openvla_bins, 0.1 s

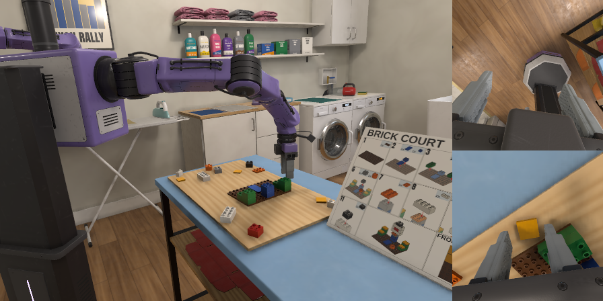R 231 84 1084, 7 96 26, 11 26 -96, 46. L -663 -259 1302, 6 96 27, 97 1 -25, 94. Camera 444, -6 -96 -27

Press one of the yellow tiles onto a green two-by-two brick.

128 132 129 128 128 128 124 128 128 128 128 128 128 255
